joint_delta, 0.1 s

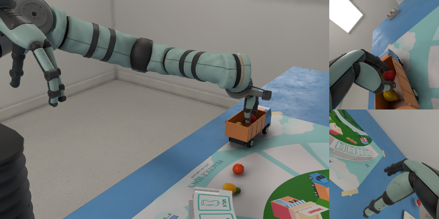R joints 146 45 -97 118 -114 86 -102, 434 15 301, 0 0 -100, 100 0 0, 81, tips 13 -10 103, 18 89 104, 3 90 105. L joints 41 63 -18 80 72 -138 155, 518 580 75, 2 17 -99, 19 -97 -16, 20, tips 13 -21 105, 18 -55 106, 3 -54 105. Torso joints 168. Camera 884 -282 486, -55 74 -40, 80 60 0

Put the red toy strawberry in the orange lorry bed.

L494493490491476530490485t501492498i500505499m500501500
